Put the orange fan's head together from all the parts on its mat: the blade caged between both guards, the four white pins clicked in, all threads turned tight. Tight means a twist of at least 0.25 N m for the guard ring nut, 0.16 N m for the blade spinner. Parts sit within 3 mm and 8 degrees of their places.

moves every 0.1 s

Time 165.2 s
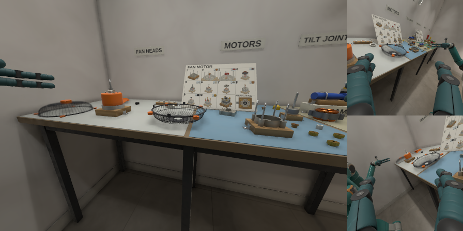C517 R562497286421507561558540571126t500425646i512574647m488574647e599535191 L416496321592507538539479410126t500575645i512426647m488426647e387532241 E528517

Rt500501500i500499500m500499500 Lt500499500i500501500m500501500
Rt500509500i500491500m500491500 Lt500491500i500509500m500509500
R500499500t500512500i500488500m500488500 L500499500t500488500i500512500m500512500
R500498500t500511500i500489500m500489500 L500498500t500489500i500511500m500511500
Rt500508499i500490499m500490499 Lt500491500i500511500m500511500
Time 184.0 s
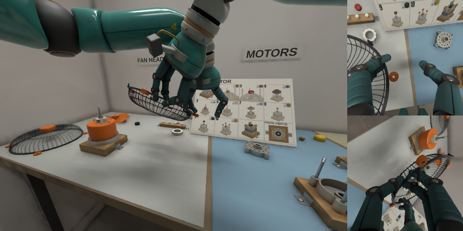C517 R492512326457581540445441559001t500490644i512516650m488499643e575484259 L525524347519593532589497454067t500539645i512462646m488448646e439475321 E528517

Lm500552490
Lm500550489
L508506497
L505502498m500547489
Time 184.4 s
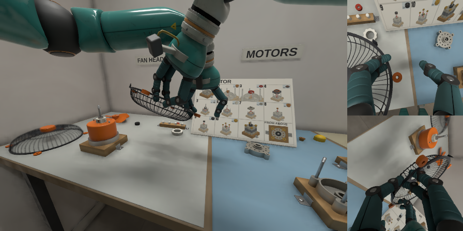C517 R493512326457581540446441560001t500489644i512516650m488499643e575484259 L524524347519593532589497454064t500539645i512462646m488455646e439475321 E528517

L502498498
L500496498
L499495498m500541489
L498493499
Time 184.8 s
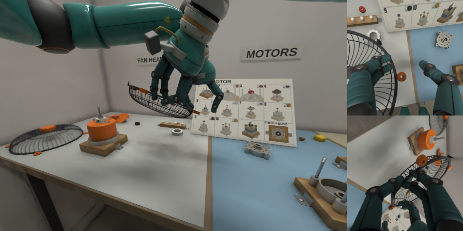C517 R492511325457580541445440558000t500490644i512516650m488498643e575483259 L521520347521593531589496454057t500539645i512463646m488467645e435473321 E528517

L497491499498502496500m500533490
L496490499m500529491
L497492498m500524492
Lm500519494
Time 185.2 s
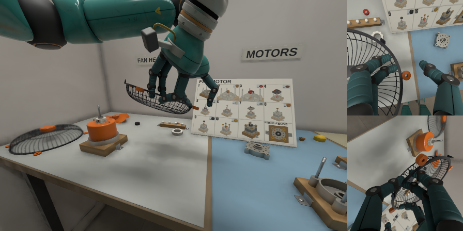C517 R490509325455579542444439556000t500491643i512516650m488498642e575483259 L518516348523593530588494453052t500539645i512463646m488477644e431471321 E528517

Lm500515495
L505501496m500512496
Lm500510497
Lm500508498
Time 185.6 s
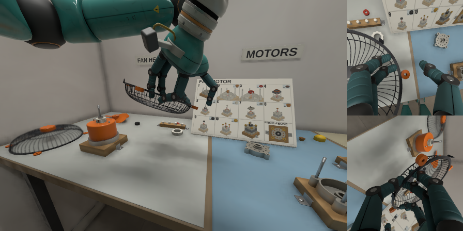C517 R490509325455578542444438555000t500491643i512516650m488498642e575483259 L518515348523593530588493453054t500539645i512463646m488474645e431471321 E528517

Lm500507498
L502501498t500506500i500493500m500501500
L498500500t500508500i500491500m500497500
L495498502m500496500
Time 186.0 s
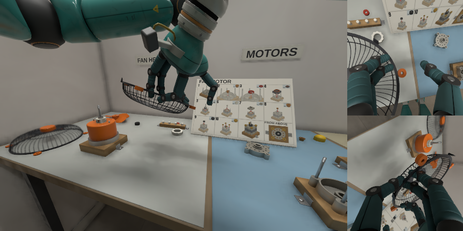C517 R489509325454578542443437553000t500491643i512515649m488499643e575484259 L517515349524593530588493452064t500543645i512458646m488466646e430471321 E528517

L493495503i500496500m500496500
Rt500535476i500464478m500479485 L492491504m500497500
L492486505m500498500
Rt500533477i500467481m500476483 L492479506m500499500
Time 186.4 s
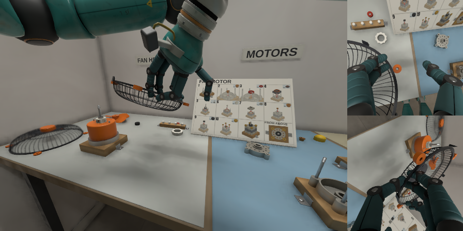C517 R489509325453577542442437551000t500494643i512512648m488502644e575484259 L514511350524593529587492452074t500547645i512454646m488457646e427469320 E528517

Ri500468482m500474482 L491473508m500499501
Rt500531478i500472484m500470479 L491470507m500497500
Ri500474485m500466476 L490470507m500497500
L492472506
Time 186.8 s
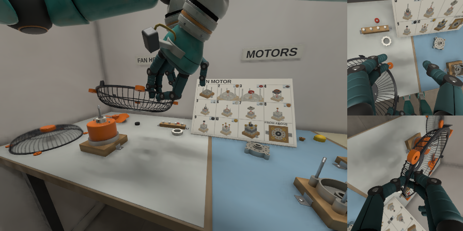C517 R489509325452577542442436550000t500495642i512508647m488506645e575484259 L510499353525592529587492452075t500547645i512454646m488455647e425464320 E528517

L494477505
Rt500530479i500475486m500466475 L496484504
L498492502
hold
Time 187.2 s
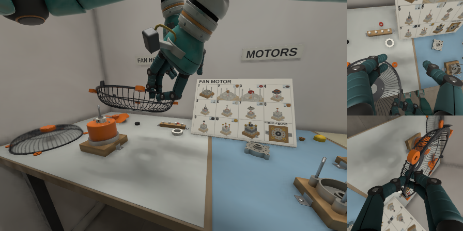C517 R489509325452577542442436550000t500495642i512508647m488506645e575484259 L508492355525593529587492452076t500547645i512454646m488454646e425460319 E528517

L500500500
Ri500476487m500465474
hold
hold
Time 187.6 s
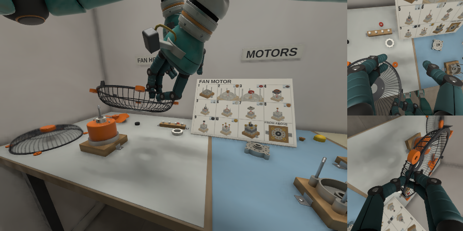C517 R489509325452577542442436550000t500495642i512508647m488506645e575484259 L508492355525593529587492452076t500547645i512454646m488454646e425460319 E528517

Rm500465472 L491495506501499502500t500495500i500505500m500505500
L479489512502497503500
L465484518502496504500t500495500i500505500m500505500
Rt500530480i500477488m500464472 L454484520502495505500t500495500i500505500m500505500
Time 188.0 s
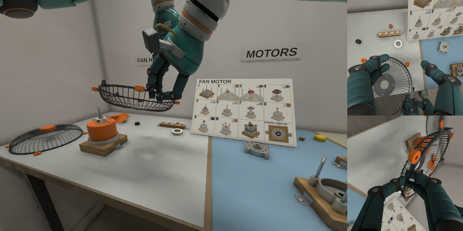C517 R489509325452577542442436550000t500495642i512509647m488506645e575484259 L497487361519593532590497456067t500543645i512459646m488459646e421458318 E528517

L445487518502495505500t500495500i500504500m500504500
L440492514501495504500t500481497i500514498m500514498
L437497510500496503500t500493500i500505500m500505500
L437499507499497503500t500503500i500499500m500499500
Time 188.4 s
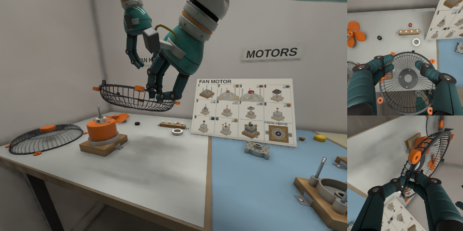C517 R489509325452577542442436550000t500495642i512509647m488506645e576484259 L471484366512593534592502462045t500530644i512468646m488468646e405455312 E528517

Rm500464471 L437500506499497503500i500494501m500494501
L438500506500496502500
L437500506500496502500
R499499500501500500500t500529480i500477489m500464470 L437500506499496503500
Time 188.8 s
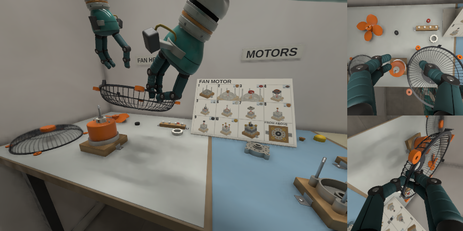C517 R489509325452577542442436550000t500495642i512509647m488506645e576484259 L444484368507594534594505467060t500539645i512463647m488463647e389453302 E528517

R492495503505498500500 L438500506499496503500
R482491506509495499500 L438500506500497502500
R471488510513493498500 L437500506500497502500
R462487514516493497500e476490510 L436502506500496502500
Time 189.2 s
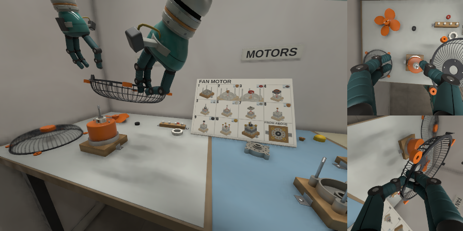C517 R480505329450571549437431536000t500495642i512509648m488505644e571483261 L417484371503594534596508472060t500539645i512462647m488463647e379450291 E528517

R458492517514494497500m500464469 L437507505499496502500
R456496518512495498500 L438511504499496501500
R455501518509496498500 L440516503499497500500
R456502517508497499500 L441519503499497500500
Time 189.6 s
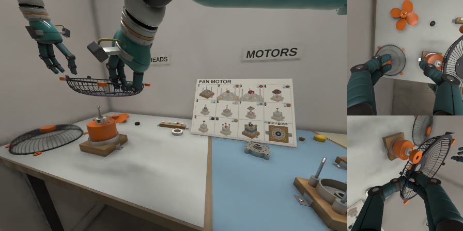C517 R461504336449565556432429520000t500495642i512509648m488505644e556480265 L390490372500595532597508476060t500539645i512462647m488462647e374447282 E528517

R463503514507498499500 L443521502498497500500
R473503511505499499500 L448520501498497500500
R486501506i500477489m500463468 L461515501499498500500
L474510501500498500500
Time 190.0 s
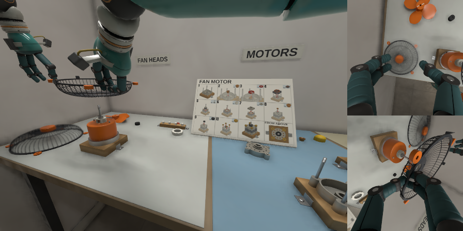C517 R451505340449563559431429515000t500495642i512509648m488505644e543479266 L370497372500595530598507480060t500539645i512462647m488462647e373447280 E528517

R500499500501500501500 L488505500500499500500
hold
L500500500
hold
hold
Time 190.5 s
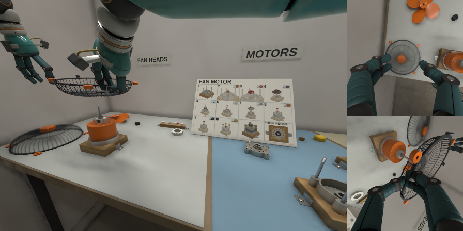C517 R451505340449562559431429515000t500495642i512509648m488505644e543479266 L368498372500595530598507480060t500539645i512462647m488462647e373447280 E528517

Rt500529481i500478490
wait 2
R501501499500498499500
R501503499499495498500
R502506498497493497500
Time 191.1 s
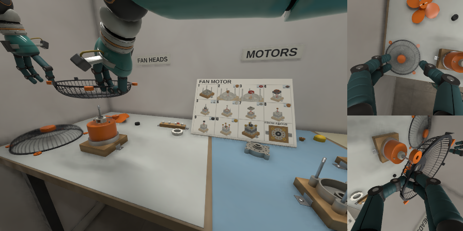C517 R451506340447564556429431512000t500495643i512509648m488505644e543479266 L368498372500595530598507480060t500539645i512462647m488462647e373447280 E528517

R502509498497492496500
R501515498498494497500
R501520499499496498500
R501523499
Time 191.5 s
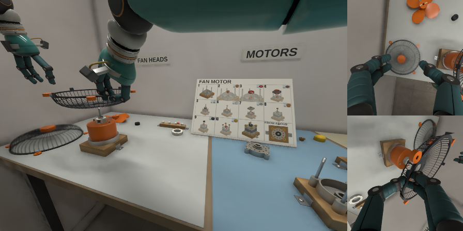C517 R452513339446568549425434509000t500495643i512509648m488505644e543481266 L368498372500595530598507480060t500539645i512462647m488462647e373447280 E528517

R501523500i500480490
R500521500
R500518501
R500511500
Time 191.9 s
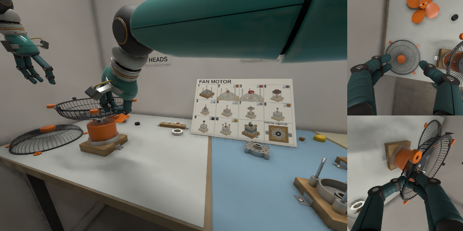C517 R452521339446568549425434509000t500495643i512509648m488505644e543486265 L368498372500595530598507480060t500539645i512462647m488462647e373447280 E528517

hold
hold
hold
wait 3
R499500502499500500500
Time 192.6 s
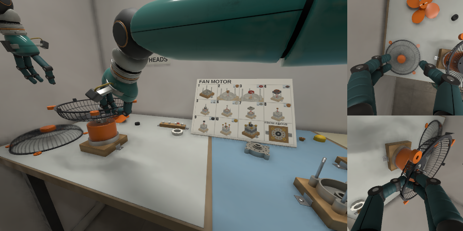C517 R452522339446568549425434509000t500495643i512509648m488505644e543487265 L368498372500595530598507480060t500539645i512462647m488462647e373447280 E528517

R498501503498499500500
R498503502
R499506501500500500500
R500508500e499500500
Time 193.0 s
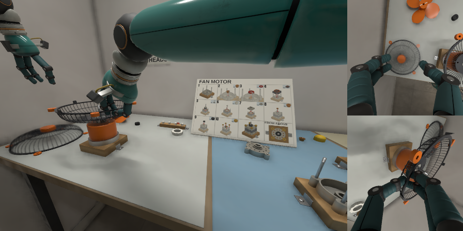C517 R451524340446569548425435510000t500495643i512509648m488505644e541487265 L368498372500595530598507480060t500539645i512462647m488462647e373447280 E528517

R500507500
R500503500
R500502500
hold
hold
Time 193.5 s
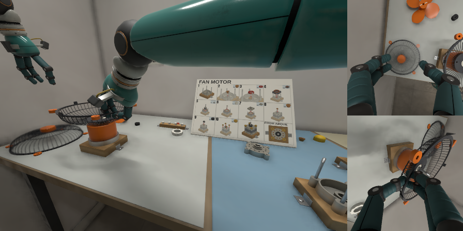C517 R451525340446569548425435509000t500495643i512509648m488505644e541487265 L368498372500595530598507480060t500539645i512462647m488462647e373447280 E528517

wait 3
R500498500499500499500
R499496500499499498500
R499499501
R500504500
